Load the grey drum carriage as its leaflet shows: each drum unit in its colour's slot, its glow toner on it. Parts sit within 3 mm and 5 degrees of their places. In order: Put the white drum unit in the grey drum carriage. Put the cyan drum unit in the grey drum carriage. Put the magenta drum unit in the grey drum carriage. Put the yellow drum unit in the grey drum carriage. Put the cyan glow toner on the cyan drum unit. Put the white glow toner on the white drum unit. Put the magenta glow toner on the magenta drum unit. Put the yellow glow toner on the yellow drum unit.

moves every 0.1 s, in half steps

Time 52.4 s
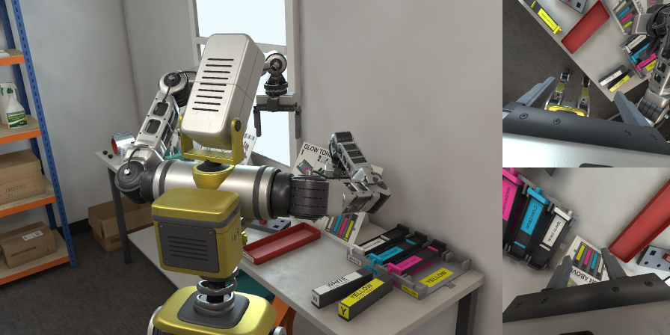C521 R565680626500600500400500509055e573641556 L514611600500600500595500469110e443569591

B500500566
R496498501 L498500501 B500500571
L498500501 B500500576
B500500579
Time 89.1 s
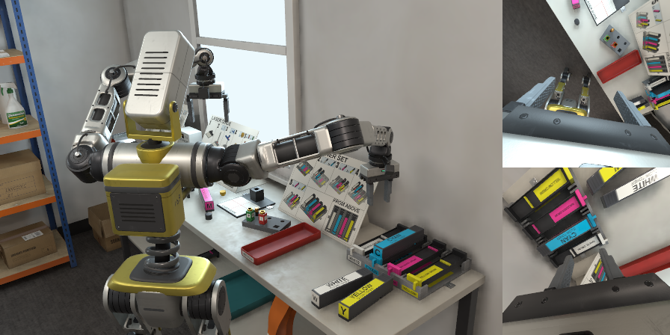C521 R590671599501600500408501462049e554593541 L460611653500600500598500481110e391569635

R440500487501426502497
R442500486499426503497
R440500485498426501500
R440500487500426500500
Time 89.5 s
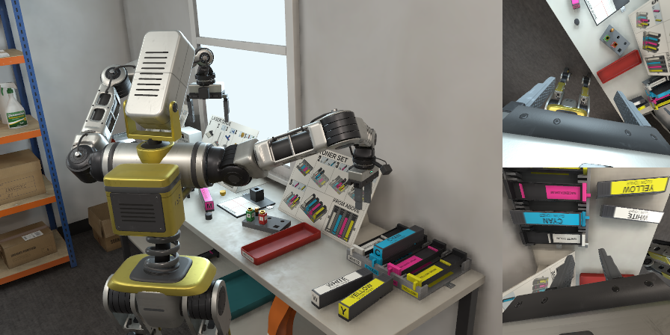C521 R578671596500600500441500419046e550588535 L460611653500600500598500481110e391569635

R442500486500426500500
R442500486500428500500
R442502486499428503500
R442504486499426503500
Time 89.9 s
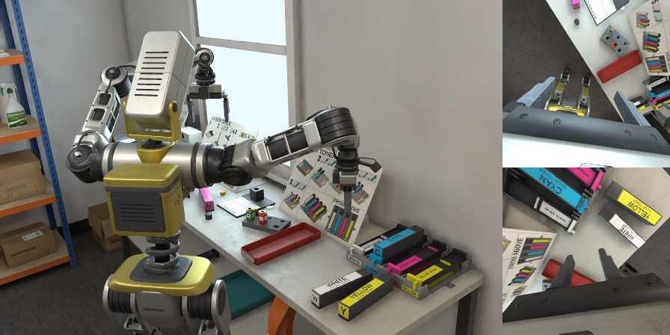C521 R567671594501600500485500401046e547585531 L460611653500600500598500481110e391569635

R447510487500426500500
R452516489500426500500
R459524491498430501500
R470530493498438501500
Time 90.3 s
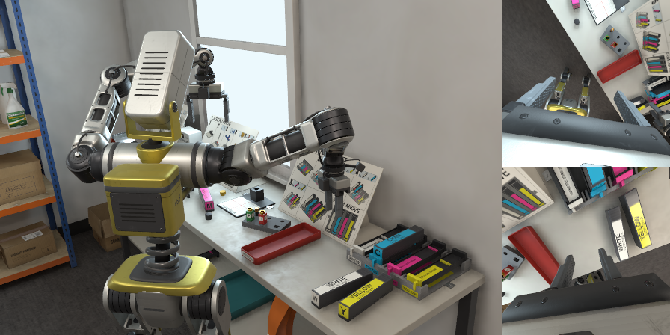C521 R555674591501600500545500411046e545585528 L460611653500600500598500481110e391569635

R482534496501448502500
R490532497501462502500
R497522499500478500500
R500510500500490500500
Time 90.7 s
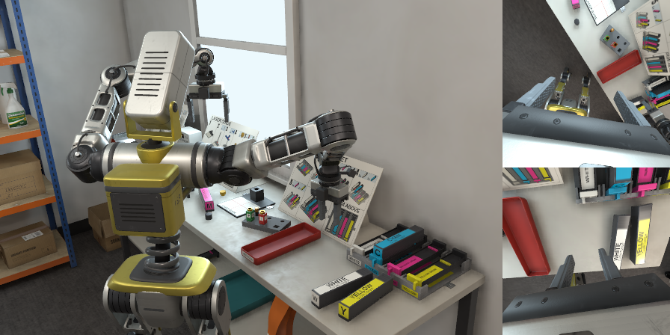C521 R552680591500600500569500427046e547587529 L460611653500600500598500481110e391569635

hold
hold
B500500499
B500500490
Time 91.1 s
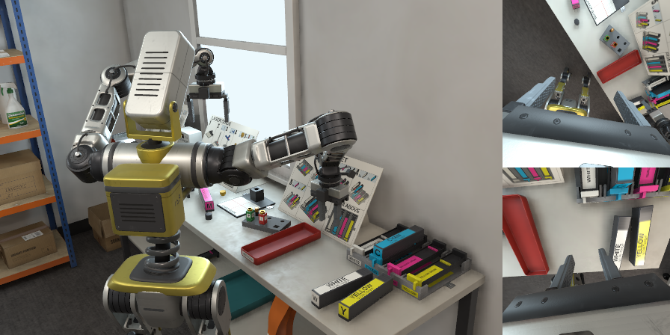C521 R552681590500600500570500428046e547587529 L460611653500600500598500481110e391569635

B500500473
R501500497 B500500455
L503500497 B500500443
B500500440
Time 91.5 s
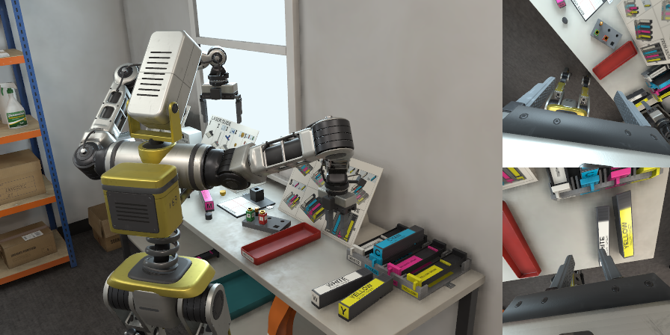C521 R555680576500600500561500421046e543587515 L471611648500600500595500470110e400569639

R499500498 B500500446
B500500460
R499500503 B500500478
L499500503
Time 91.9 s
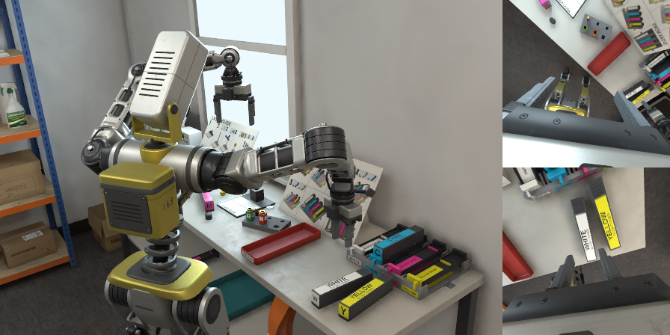C521 R556681559500600500550500414046e537587501 L482611642500600500591500458110e411569642

hold
hold
R500500500
hold
hold
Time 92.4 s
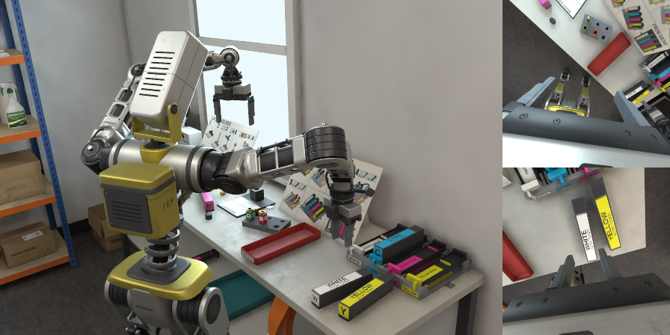C521 R556681560500600500551500414046e537587502 L482611642500600500591500458110e411569642

R500504500
R497520499
R496542495
R496564495
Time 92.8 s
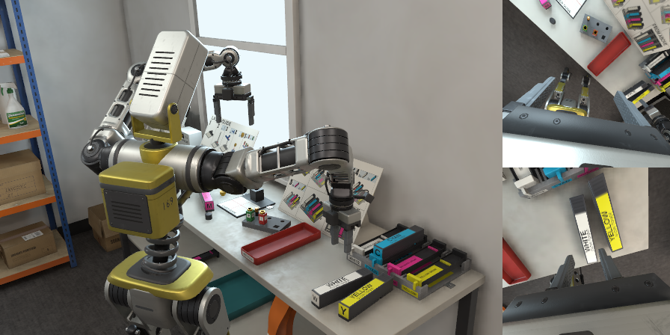C521 R556687559500600500551500414046e539589503 L482611642500600500591500458110e411569642

R497580497500498500500
R497580499
R499570498
R499552498
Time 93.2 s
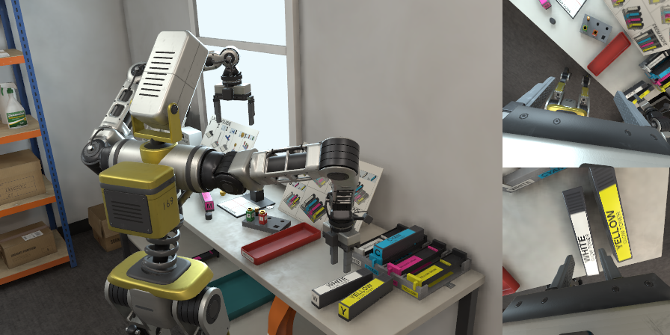C521 R555703559500600500551500414046e545597507 L482611642500600500591500458110e411569642

R500536500
R500520500
hold
hold
hold
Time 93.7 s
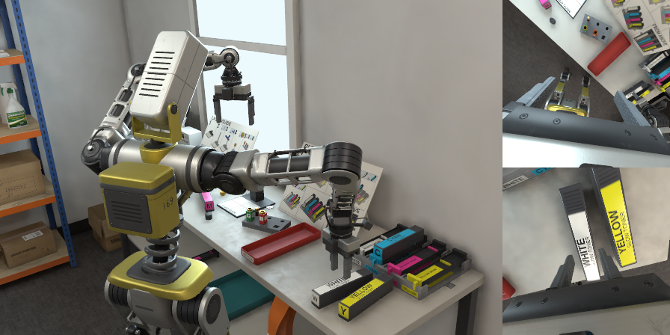C521 R555706559500600500551500414046e547600509 L482611642500600500591500458110e411569642

R500518500
R501538502
R501552502
R500554500
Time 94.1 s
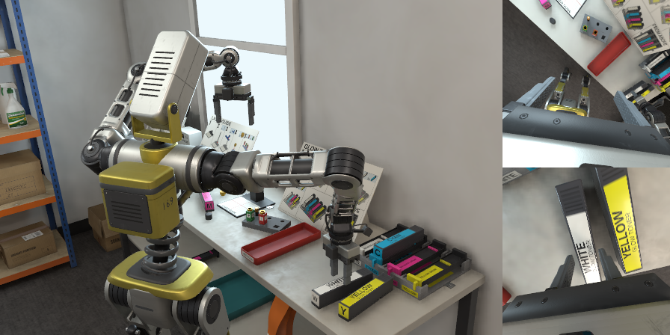C521 R555713559500600500551500414046e549605511 L482611642500600500591500458110e411569642

R499546498
R500534500
R500520500
R500510500
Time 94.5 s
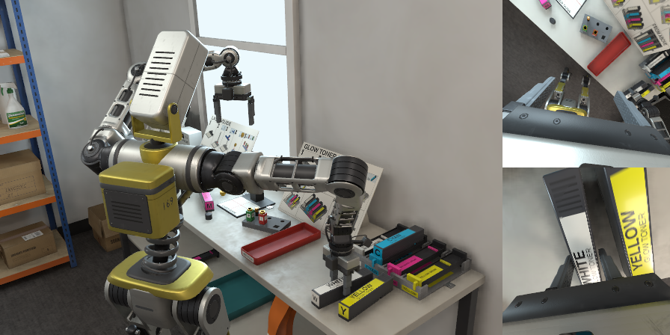C521 R555721559500600500551500414046e551611513 L482611642500600500591500458110e411569642

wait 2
R500498500500500500460
R500498500500500500460
R500500500500500500460
hold
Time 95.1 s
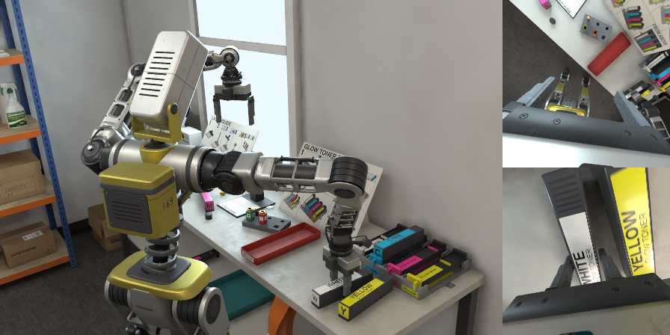C521 R555721559500600500551500414046e551611513 L482611642500600500591500458110e411569642

hold
R500500500500500500462
hold
hold
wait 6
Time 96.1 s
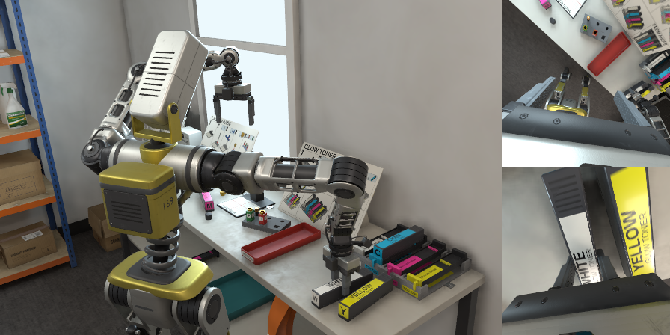C521 R555721559500600500551500414039e551611513 L482611642500600500591500458110e411569642

R498472501
R498438501
R501404502
R503384508e466430467
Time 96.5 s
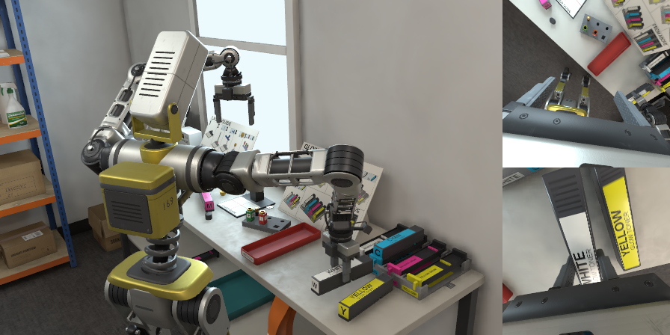C521 R555707559500600500551500414039e548602510 L482611642500600500591500458110e411569642

R519388530
R538408555500498500500
R557448580500496500500
R572482598500496500500
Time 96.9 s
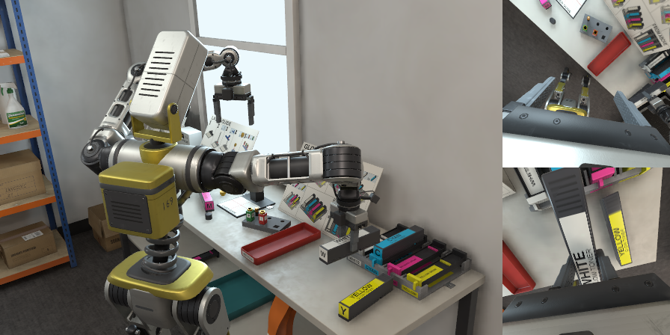C521 R564691572500600500553500415039e547601509 L482611642500600500591500458110e411569642

R577500607500496500500
R577500609501496497500
R577498609501496497500
R577498607501496497500e514602609
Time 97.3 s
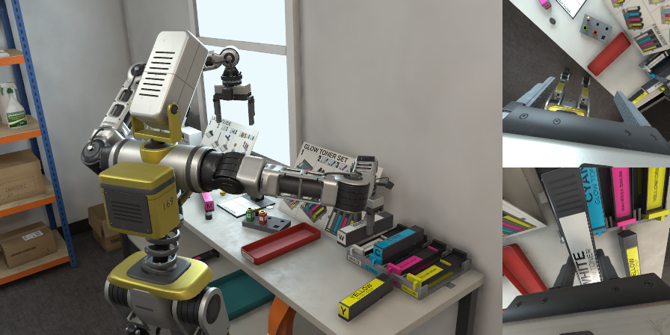C521 R579690592499600500555500416039e555626525 L482611642500600500591500458110e411569642

R577500607501496497500e507570626
R576504605501496497500e497548639
R562526589497496499500e487530634
R545550565496496501500
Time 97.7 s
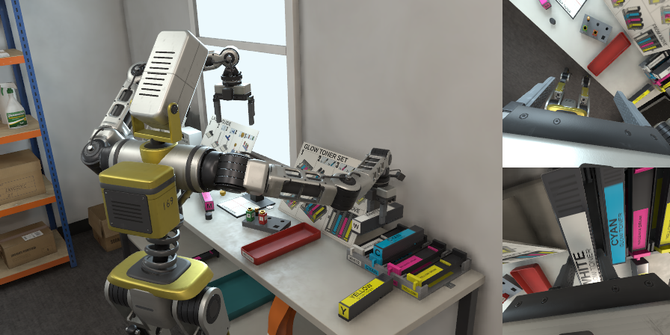C521 R595694615497600499558501418039e555638553 L482611642500600500591500458110e411569642

R527554535496498501500
R510544511498500501500
R504526501
R501508497499500498500
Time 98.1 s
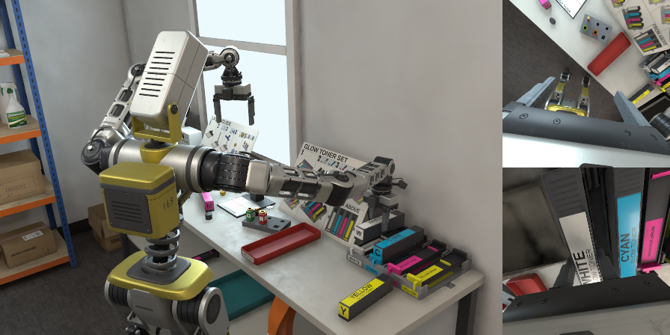C521 R597702618496600498558500418039e552640565 L482611642500600500591500458110e411569642

R502500499
hold
hold
R504498501
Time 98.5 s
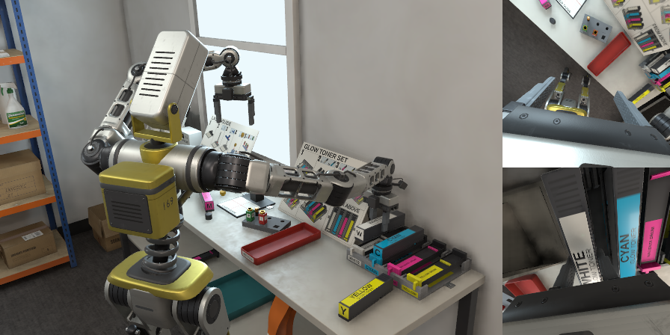C521 R598702617496600497558500419039e552640565 L482611642500600500591500458110e411569642

R506498500
R506504500
R503512501
R500516500
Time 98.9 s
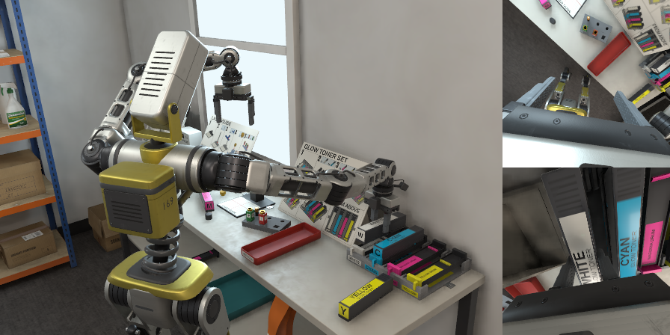C521 R598704618496600497558500419039e551640567 L482611642500600500591500458110e411569642

R502516499
R504510501
R504506505
R503508503
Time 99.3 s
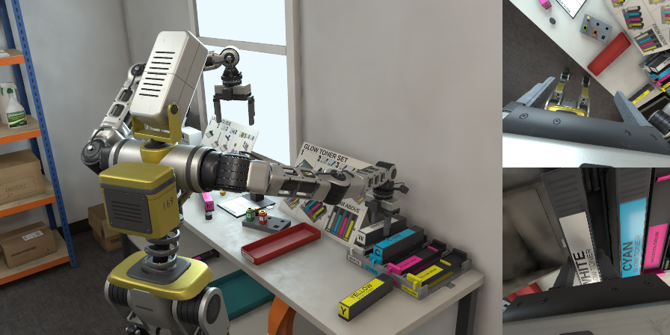C521 R599707618496600497558500419039e551641569 L482611642500600500591500458110e411569642

R500512500503500497500
R497514499504500494500
R497514499
R499512498501500497500
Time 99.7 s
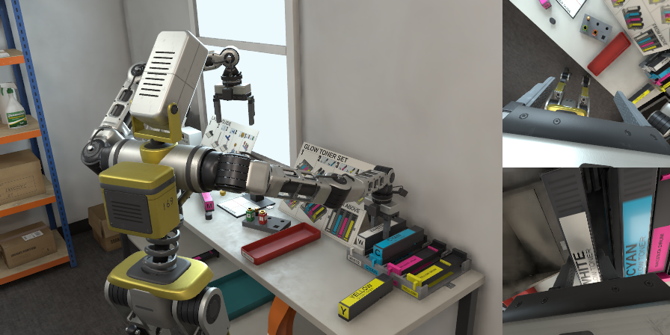C521 R599710618499600499558500419039e551643566 L482611642500600500591500458110e411569642

R499512498
R499506498502500499500
R499504498
hold
R500504500
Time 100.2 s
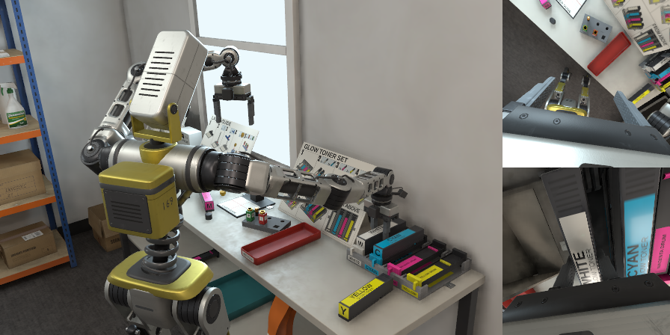C521 R599711618500600500558500419039e551643566 L482611642500600500591500458110e411569642

R500506500500500500513
hold
hold
hold
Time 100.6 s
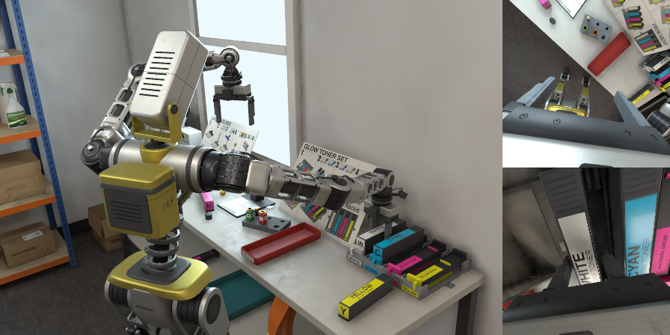C521 R599712618500600500558500418052e551643566 L482611642500600500591500458110e411569642

R498494501
R500474500
R500450500
R500420500
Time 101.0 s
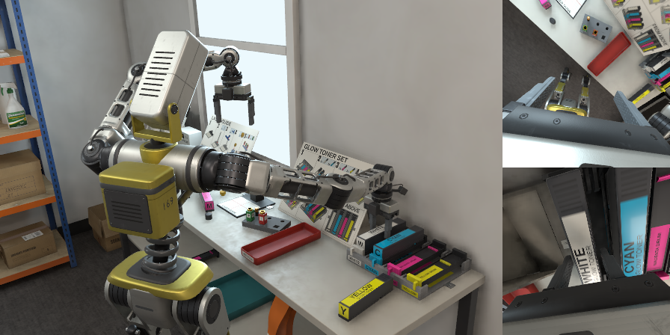C521 R599706618500600500558500419052e552642564 L482611642500600500591500458110e411569642

R495400504
R479400512500494500500
R458414521500490500495
R441440526500486500500
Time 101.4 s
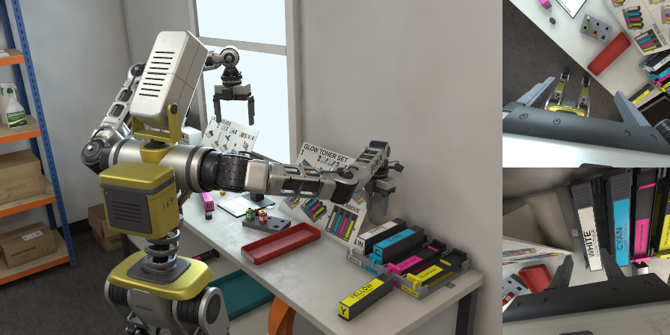C521 R594686620500600500561500421047e555635559 L482611642500600500591500458110e411569642

R434464531500484500500
R444482528498486501500
R460490520499490503500
R480496511501494502500
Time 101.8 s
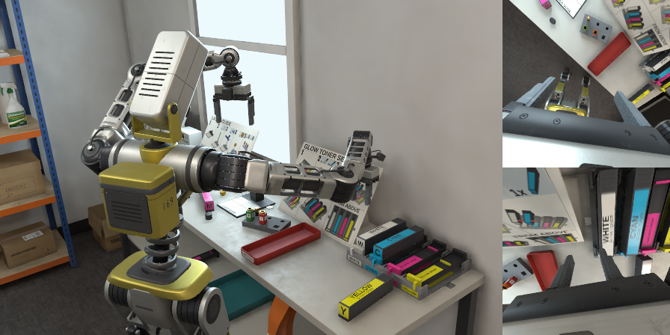C521 R583681626500600500568500427047e555635560 L482611642500600500591500458110e411569642

R492498503
hold
hold
B500500501
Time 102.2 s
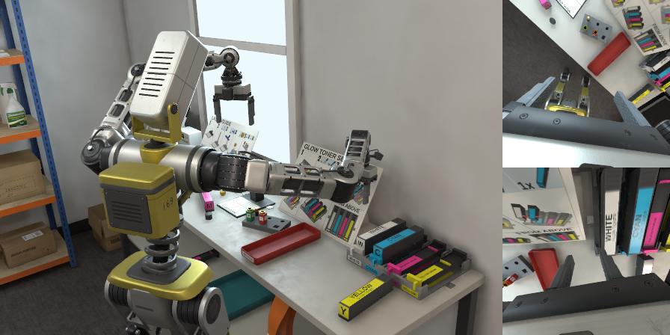C521 R582680626500600500569500428047e555635559 L482611642500600500591500458110e411569642

B500500505
B500500514
B500500525
R499500503 B500500535
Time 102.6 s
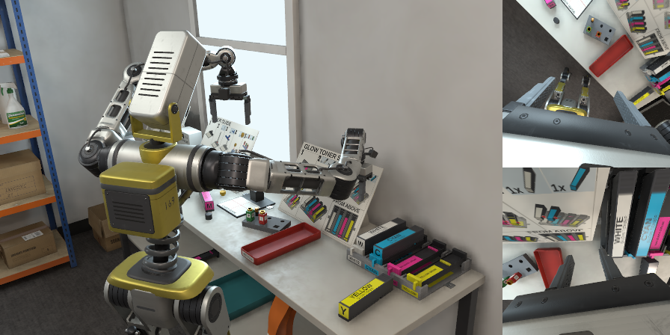C521 R579680632500600500572500431047e555635564 L479611644500600500592500462110e407569641

L498500501 B500500544
R499500503 L498500501 B500500552
B500500560
B500500567
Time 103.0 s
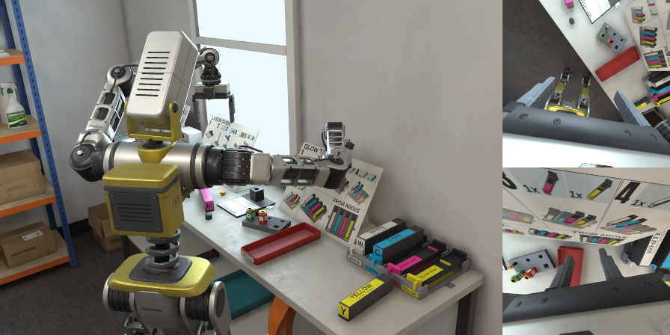C521 R564681658500600500583500444047e552635584 L462611652500600500598500479110e395569637

R498500501 L498500501 B500500572
B500500576
B500500579
B500500581
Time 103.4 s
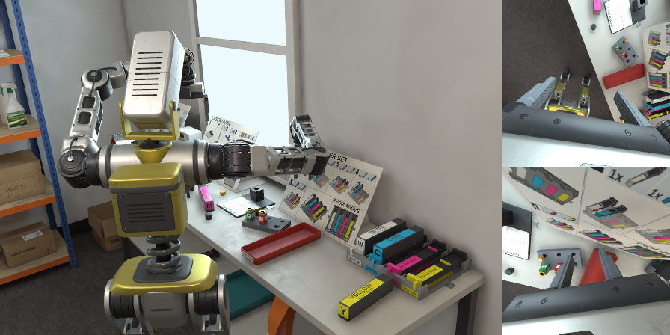C521 R541681683500600500592500462047e543635611 L443611657500600500600500498110e378569628

B500500582
B500500581
B500500578
B500500574
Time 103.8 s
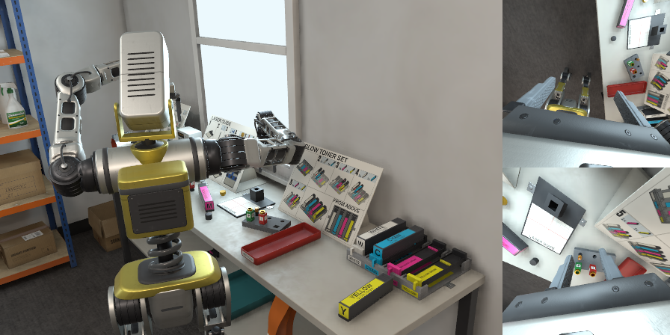C521 R503681708500600500599500488047e527635637 L416611657500600500597500525110e362569614

B500500569
B500500563
B500500556
B500500547
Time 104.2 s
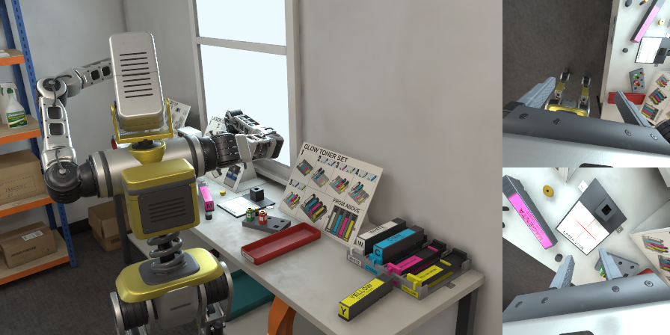C521 R475681719500600500600500506047e510635654 L398611653500600500591500542110e353569600

B500500538
R503500501 L503500501 B500500529
B500500520
R502500499 B500500510
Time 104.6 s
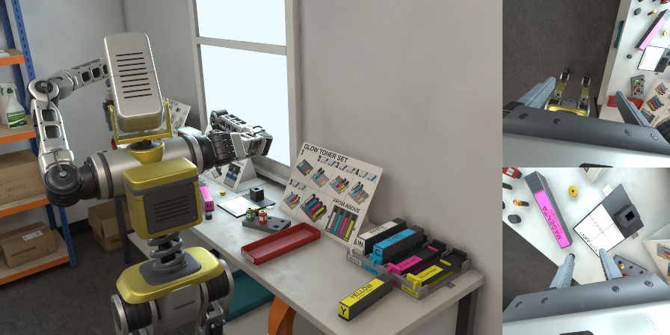C521 R462680722500600500599500514047e500635661 L390611650500600500587500549110e349569593

R504500499 B506500510
B516500523
R497502503 B526501538
B529501543
